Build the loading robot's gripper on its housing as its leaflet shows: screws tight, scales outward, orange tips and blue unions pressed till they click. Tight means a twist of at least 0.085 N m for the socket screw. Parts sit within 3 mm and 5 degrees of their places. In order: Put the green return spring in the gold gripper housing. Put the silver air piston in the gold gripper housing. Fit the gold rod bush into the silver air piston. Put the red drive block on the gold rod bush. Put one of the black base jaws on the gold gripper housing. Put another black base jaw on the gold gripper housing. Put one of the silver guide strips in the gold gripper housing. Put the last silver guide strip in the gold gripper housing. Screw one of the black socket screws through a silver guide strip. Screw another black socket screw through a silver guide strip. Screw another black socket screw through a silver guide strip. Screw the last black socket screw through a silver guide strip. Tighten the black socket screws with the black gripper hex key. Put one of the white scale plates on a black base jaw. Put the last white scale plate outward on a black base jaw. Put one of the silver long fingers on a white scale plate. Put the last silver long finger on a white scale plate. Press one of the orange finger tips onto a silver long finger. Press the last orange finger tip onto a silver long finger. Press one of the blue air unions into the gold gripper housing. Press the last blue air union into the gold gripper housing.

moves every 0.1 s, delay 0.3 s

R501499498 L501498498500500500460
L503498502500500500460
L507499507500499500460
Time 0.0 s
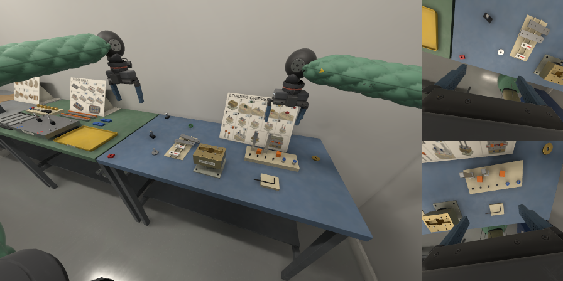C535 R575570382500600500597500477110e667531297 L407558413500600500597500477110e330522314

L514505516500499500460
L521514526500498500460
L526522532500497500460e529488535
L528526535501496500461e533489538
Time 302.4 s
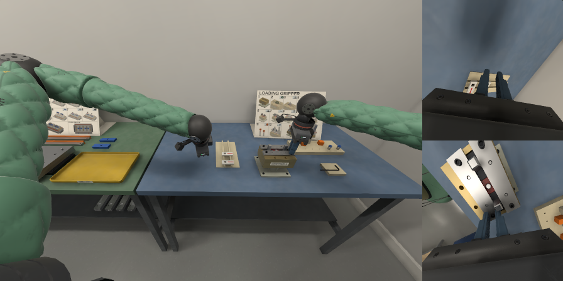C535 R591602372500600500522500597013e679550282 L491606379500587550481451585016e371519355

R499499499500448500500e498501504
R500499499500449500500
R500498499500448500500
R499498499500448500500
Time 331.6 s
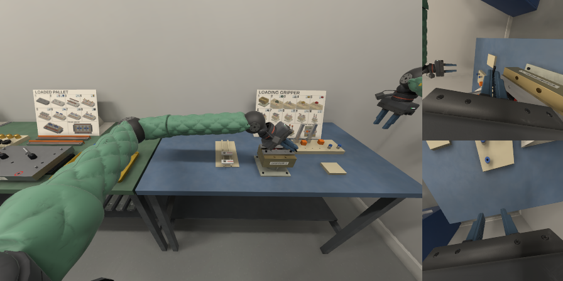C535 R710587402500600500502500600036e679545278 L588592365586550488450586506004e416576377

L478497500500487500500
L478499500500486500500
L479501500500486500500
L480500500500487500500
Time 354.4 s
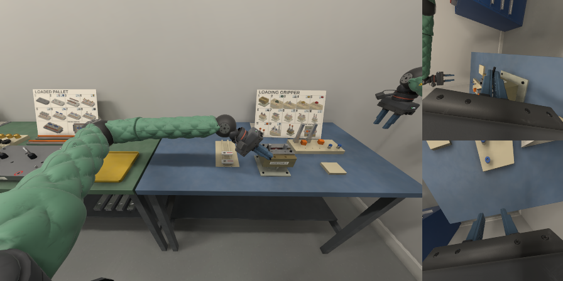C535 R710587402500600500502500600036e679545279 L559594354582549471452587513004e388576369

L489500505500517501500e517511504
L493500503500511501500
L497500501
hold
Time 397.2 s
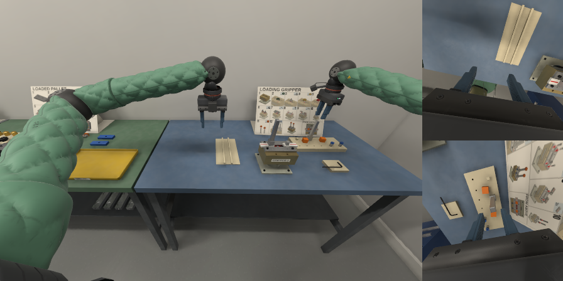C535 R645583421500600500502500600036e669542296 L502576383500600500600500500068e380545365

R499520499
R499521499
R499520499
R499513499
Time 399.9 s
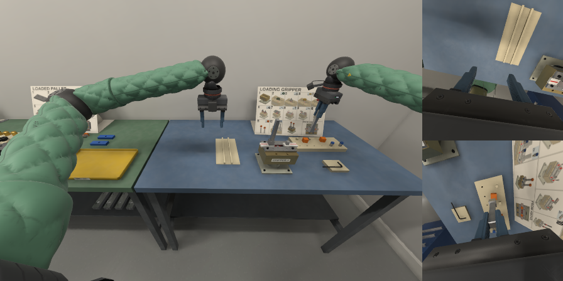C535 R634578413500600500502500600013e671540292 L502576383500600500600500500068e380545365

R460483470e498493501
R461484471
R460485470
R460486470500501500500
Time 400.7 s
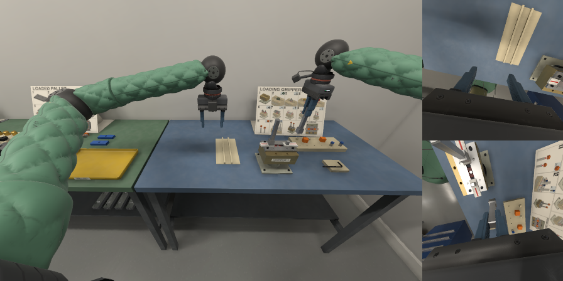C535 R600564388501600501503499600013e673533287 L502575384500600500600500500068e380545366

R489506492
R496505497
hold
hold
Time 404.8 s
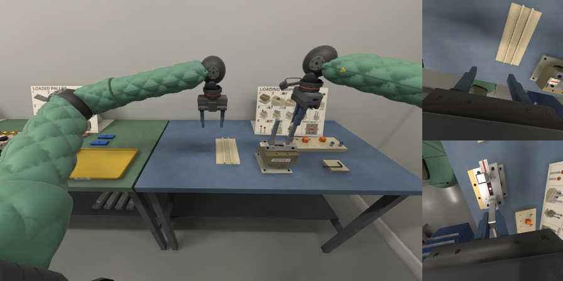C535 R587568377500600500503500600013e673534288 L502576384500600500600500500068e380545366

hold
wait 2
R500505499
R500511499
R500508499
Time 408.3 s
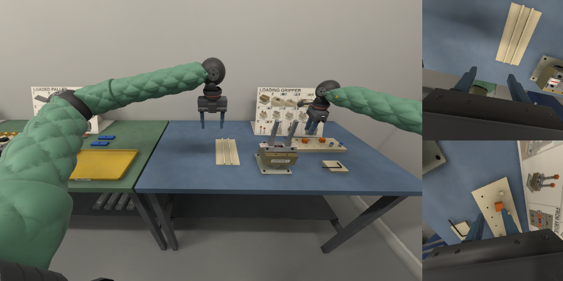C535 R634603413500600499518501598038e672549292 L502577384500600500600500500068e380545366

R500500499
hold
hold
hold
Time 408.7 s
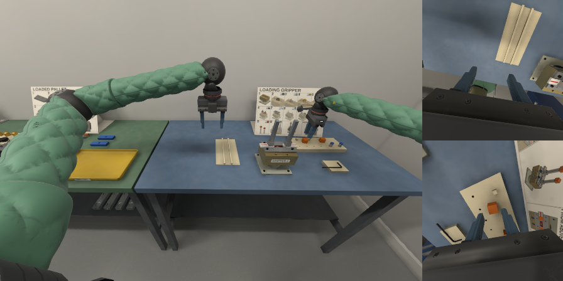C535 R637609416500600500519501598038e671553293 L502577383500600500600500500068e380545365

hold
hold
R498498499
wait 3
R499505500
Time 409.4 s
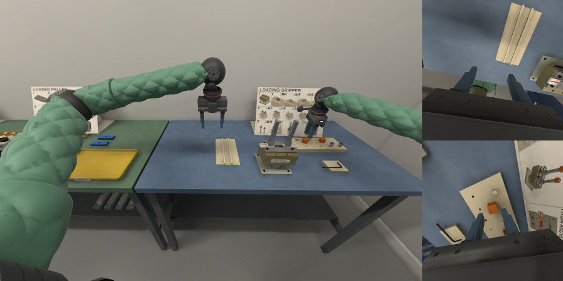C535 R637609416500600500519500598038e671553293 L502577383500600500600500500068e380545365

R499513500500501500500
R499516499
R499514499
R499513499
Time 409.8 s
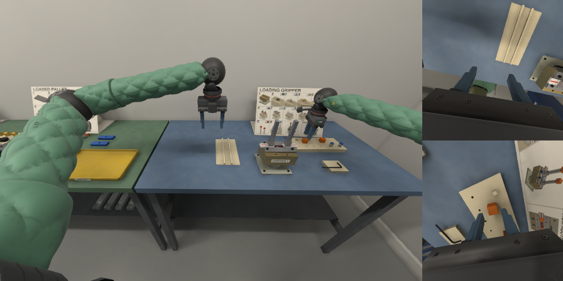C535 R637611416500600500519500598038e671553293 L502577384500600500600500500068e380545366

R499513499
R499508499
R499503499
hold
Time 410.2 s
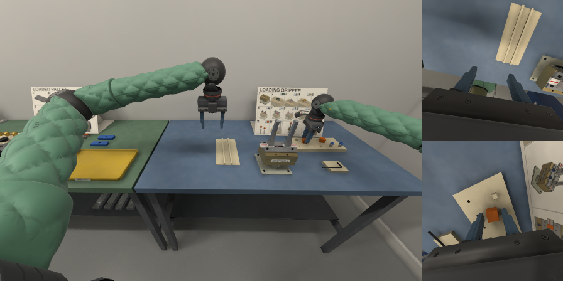C535 R636619416500600500520501598038e671557294 L502577383500600500600500500068e380545365

hold
hold
R499498499500500499462
hold
hold
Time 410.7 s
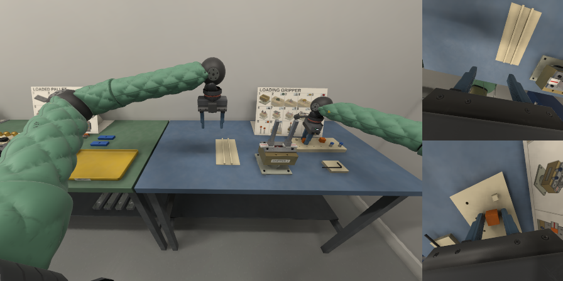C535 R636621416500600500520500598038e671558294 L502577383500600500600500500068e380545365

hold
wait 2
R499491499
R498483499
R493470496
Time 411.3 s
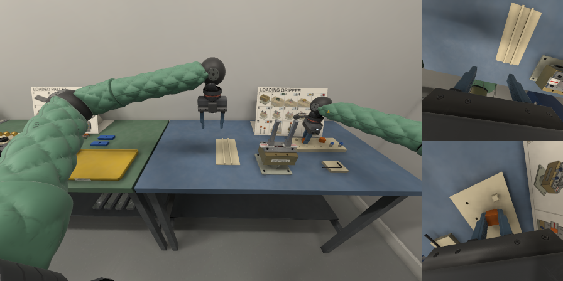C535 R636621416500600500520500598023e671558294 L502577383500600500600500500068e380545365

R487460492500499500500e497485504
R478455488500498500500e497483504
R472456484500498500500e496485504 Le503505502
R468459482500497500500e496487504
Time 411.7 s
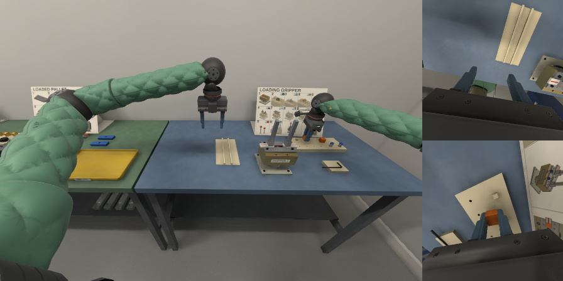C535 R635614415500600500520500598023e671555293 L502577383500600500600500500068e380545365

R467459482500497500500
R464458481499497501500
R463462480499497501500
R463464479500497500500
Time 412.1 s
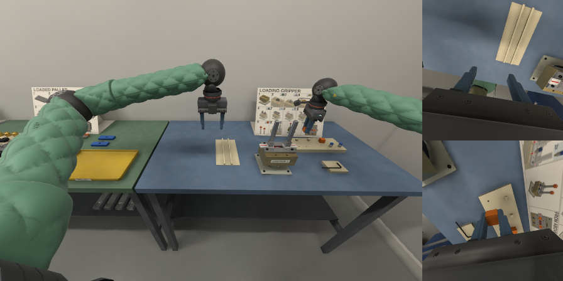C535 R626598410501600500517499598023e672548292 L502578383500600500600500500068e380546366

R462464478500497500500
R460464478500497500500
R460466478499497500500
R460468477499497501500e488485512
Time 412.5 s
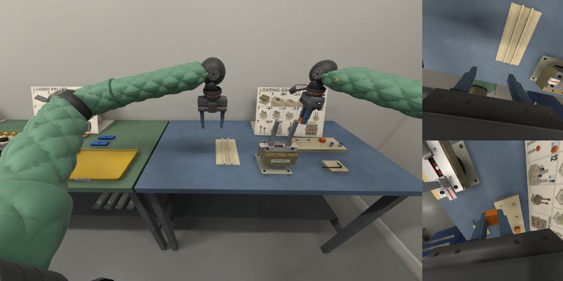C535 R611581402500600500513500599023e672540292 L502577384500600500600500500068e380545366

R459470477500497501500e488484512
R458473477500497500500
R458477476
R459487476499498500500
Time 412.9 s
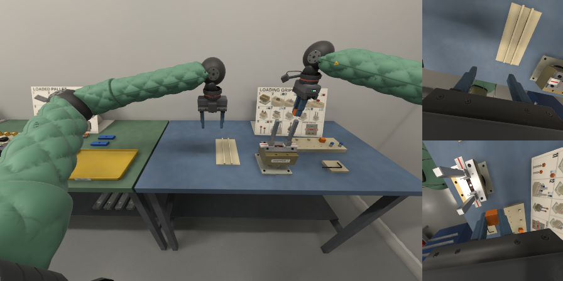C535 R592564391500600500508500600023e669533294 L502576384500600500600500500068e380545366

R463496478
R478506487500499501500
R491511494
R499508498
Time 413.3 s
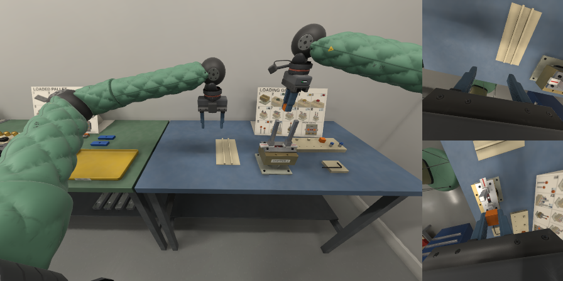C535 R573555381501600500504500600023e664527299 L502577384500600500600500500068e380545366

R501502499
hold
hold
hold
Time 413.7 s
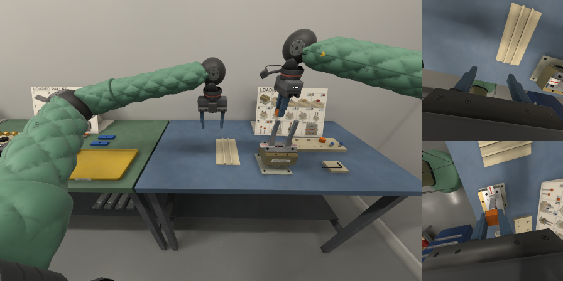C535 R567559378500600500503500600023e663528300 L502577384500600500600500500068e380545366

hold
hold
R501499498
hold
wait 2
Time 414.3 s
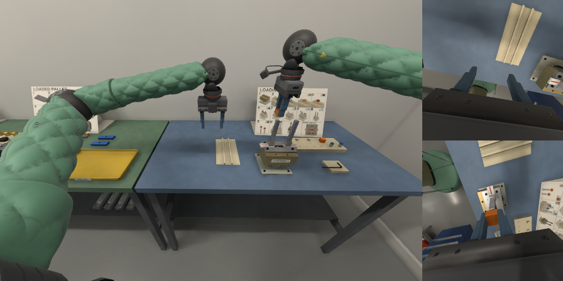C535 R568559378500600500503500600023e663528300 L502577384500600500600500500068e380545366

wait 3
R500505499
R499512499
R500510499
R500506499
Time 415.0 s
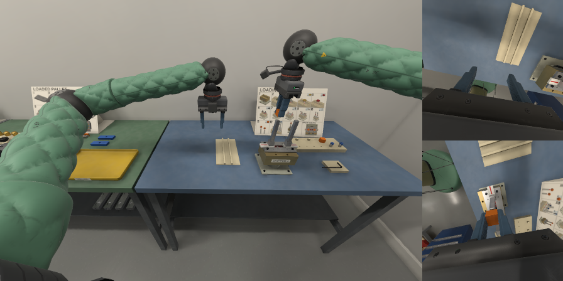C535 R568559378500600500503500600023e664528300 L502577384500600500600500500068e380545366

R500504499
R499504498
R499503498
hold
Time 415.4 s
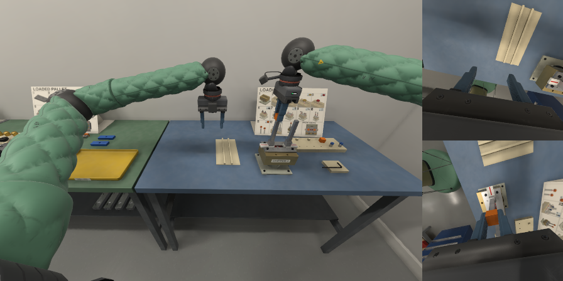C535 R568564378500600500503500600023e664531300 L502577384500600500600500500068e380545366

R500499499
hold
R500499499
R500503499
R500507499
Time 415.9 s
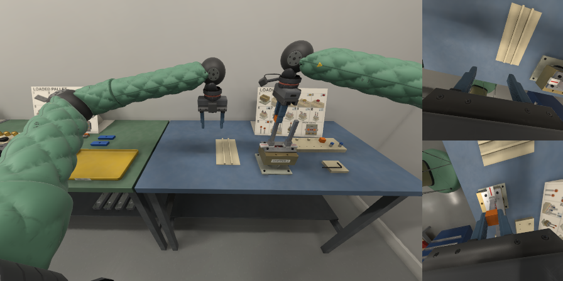C535 R568565378500600500503500600023e664531300 L502577384500600500600500500068e380545366

R500509499
R500509499
R500508499
R500509499
hold
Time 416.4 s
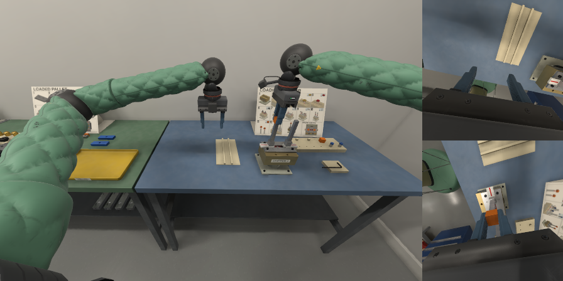C535 R568567378500600500503500600023e665533300 L502577384500600500600500500068e380545366

hold
R500502499
R500500499
R500499499
hold
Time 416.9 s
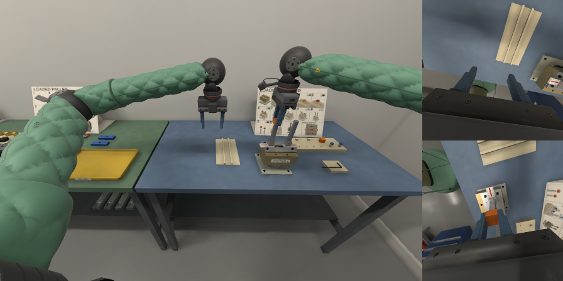C535 R568569378500600500503500600023e665533300 L502577384500600500600500500068e380545366

hold
R499499498500500499513
hold
hold
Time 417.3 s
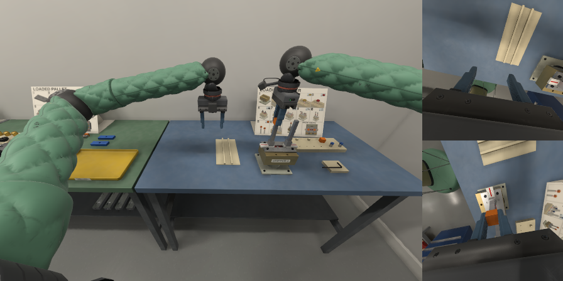C535 R568569378500600500503500600023e665533300 L502577384500600500600500500068e380545366

R500499499
hold
hold
R500492499
R501484499500500500503e496494502
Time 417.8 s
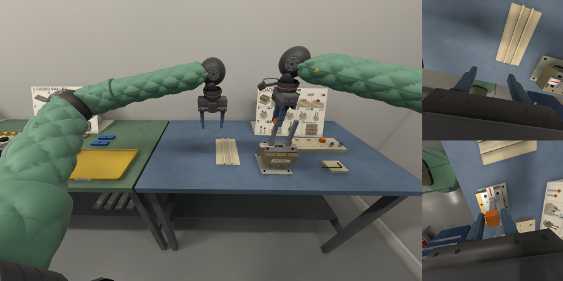C535 R568569378501600500503500600036e664533300 L502577384500600500600500500068e380545366

R503472500e496489501
R509465503e497488500
R524474510500501500500
R539490515500502500500
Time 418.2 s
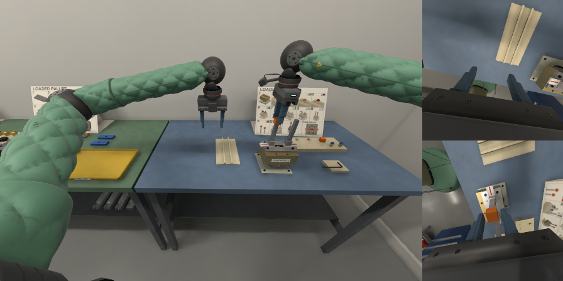C535 R568564378501600500503500600039e664530300 L502576384500600500600500500068e380544366

R547503518500503500500
R548511518500503500500
R546517518501502500500
R544519517501502500500
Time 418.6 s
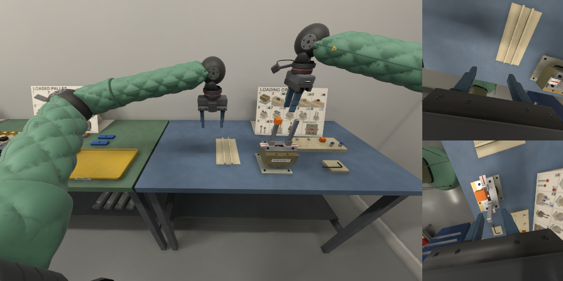C535 R581555384501600500505500600039e666527297 L502576384500600500600500500068e381545366

R542519516500503500500
R542521517500503500500
R542523517501503499500e503512498
R542524517501503499500e502511499
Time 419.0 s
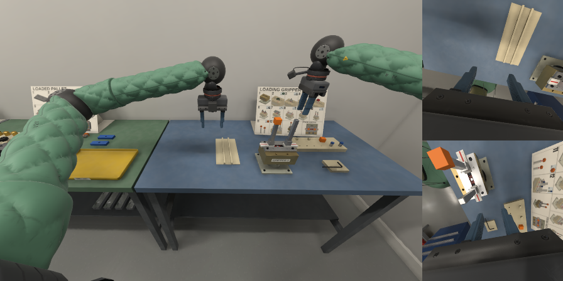C535 R598562391500600500508500600039e671533291 L502576384500600500600500500068e380545366

R541523516500503500500e501513502 Le503500501
R540524516500503500500e500514504
R540526516501503499500e499514505
R539526516501503499500e498514507
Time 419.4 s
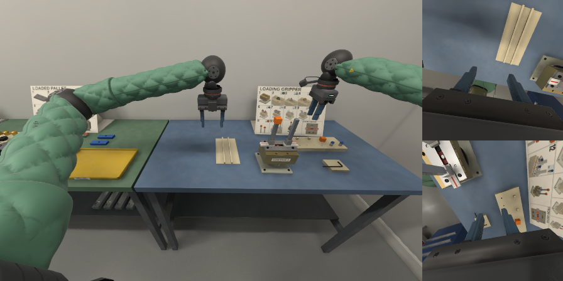C535 R617572399500600500513500599039e674537287 L502575384500600500600500500068e380544366

R539527516501503500500e496514509 Le503504502
R538527516500503500500
R537528515500502499500
R536526515501502499500
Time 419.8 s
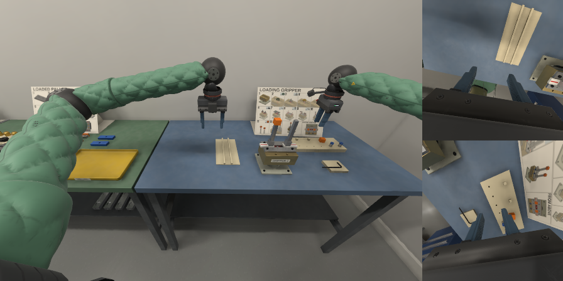C535 R636586406500600500517500598039e675544286 L502577384500600500600500500068e380544365

R533528513501502499500
R527525511
R518520508501501500500
R509512504
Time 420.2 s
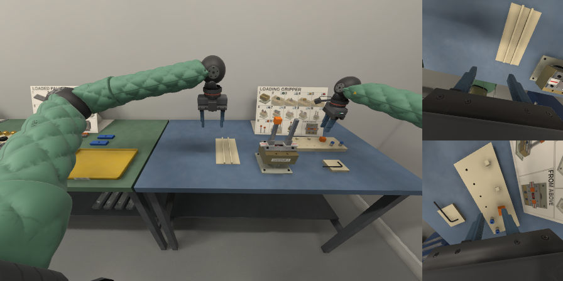C535 R655599414500600499521501598039e675548288 L502575384500600500600500500068e380543365

R503504501
hold
hold
hold
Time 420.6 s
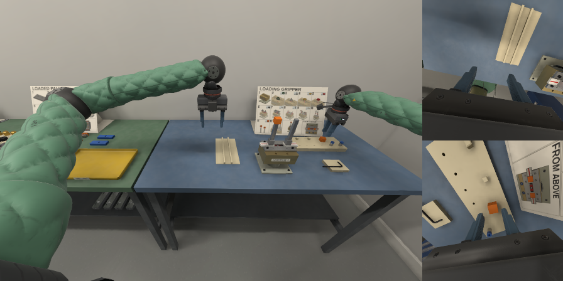C535 R663608417500600500523500597039e673552290 L502575383500600500600500500068e379543365

hold
R498498500
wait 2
R498498499
hold
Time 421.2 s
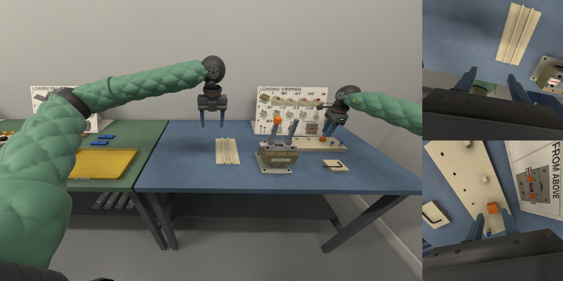C535 R663608417500600500523500597039e673552290 L502575384500600500600500500068e380543365

hold
R499506499
R499513499
R500515499
R499513499500501499500
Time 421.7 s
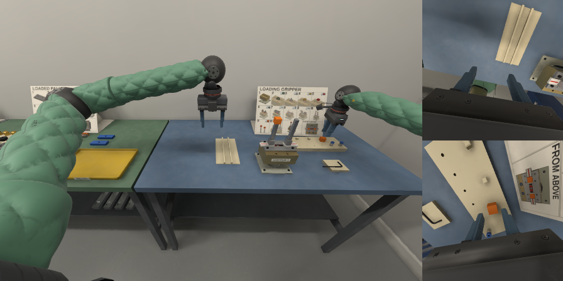C535 R662608417500600500523500597039e673552290 L502575383500600500600500500068e380543365

R498513499
R498513499500500500500
R499508499
R499503499
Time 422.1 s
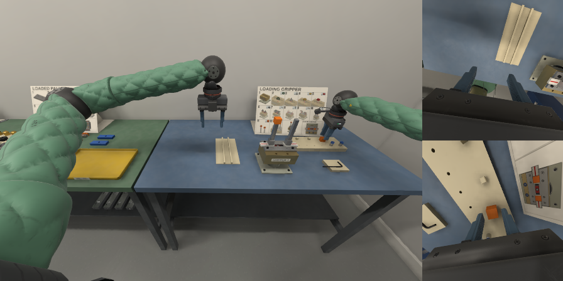C535 R663615417500600500523500597039e673555290 L502575384500600500600500500068e380543365

hold
hold
hold
hold
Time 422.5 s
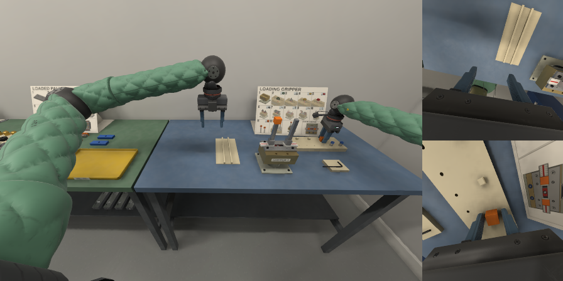C535 R662619417500600500523500597039e673557290 L502575383500600500600500500068e379543365

R499498499500500500461
hold
hold
hold
hold
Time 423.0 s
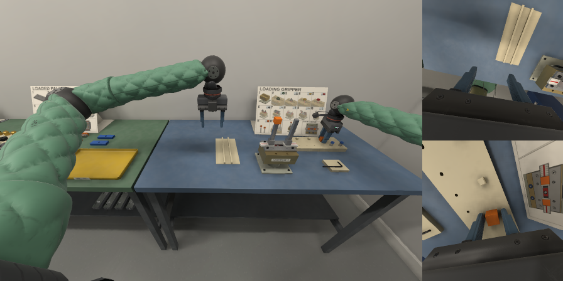C535 R662619417500600500523500597026e673557290 L502575384500600500600500500068e380543365

hold
R499491500
R498482499
R490472494500499500500
R480464489500498500500e499486502
R471461484500498500500 Le504504502
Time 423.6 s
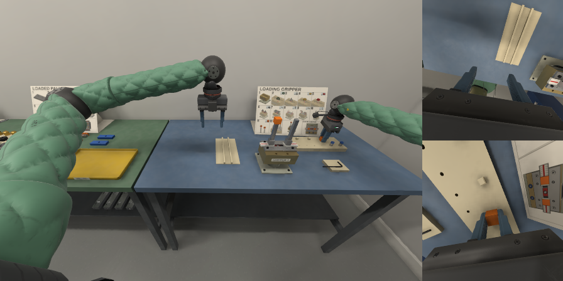C535 R662619417500600500523500597023e673557290 L502575383500600500600500500068e380543365

R465461481500498500500e500487500
R462465480499497500500
R462463481499496500500
R460468479499496500500
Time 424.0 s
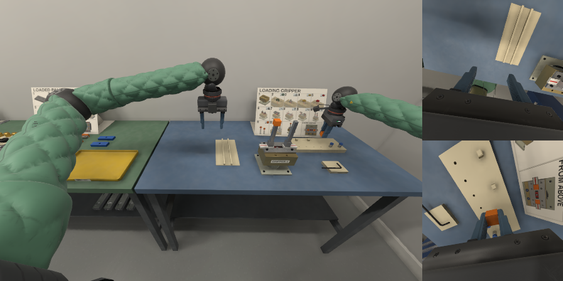C535 R655606413500600501521499598023e675552287 L502577383500600500600500500068e379544365

R460467479500497501500
R460468479500497501500
R459468478499496500500
R458467478499496500500
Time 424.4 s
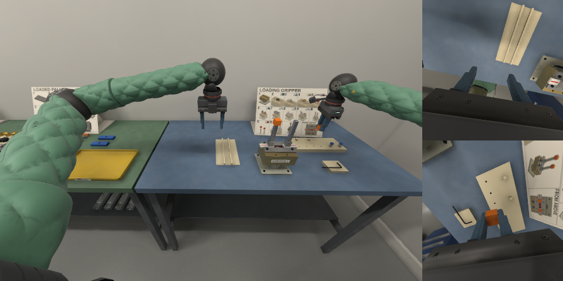C535 R641593406501600500517500599023e677546284 L502577384500600500600500500068e380544365

R458469478500496500500e493487508
R457470477500496501500
R457470478499497501500
R457471478499497500500
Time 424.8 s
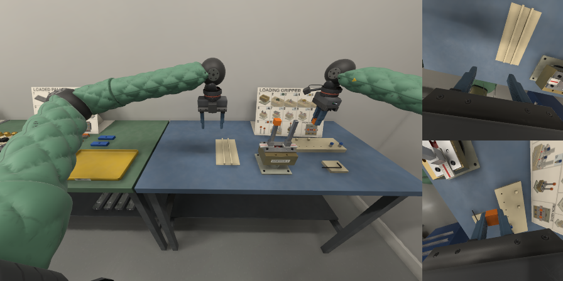C535 R621578396501600500511500599023e677542284 L502577384500600500600500500068e380544366

R457473477500497500500
R458476478500497500500
R462482480
R474492486499499501500
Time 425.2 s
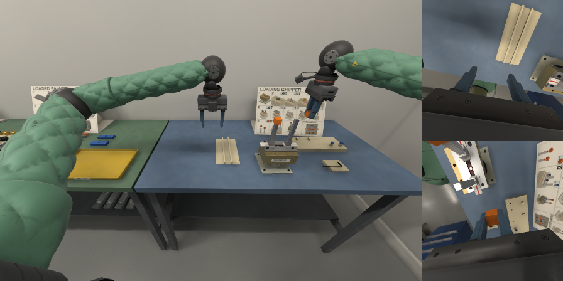C535 R603564386501600500505500600023e675534285 L502576384500600500600500500068e380544366

R487501492
R495503497
hold
hold
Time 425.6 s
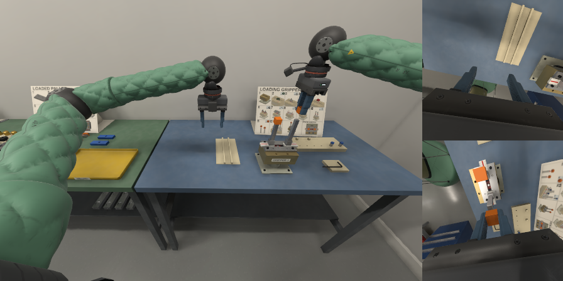C535 R588557378501600500502500600023e672530289 L502576384500600500600500500068e380544366

hold
hold
hold
hold
R500499498
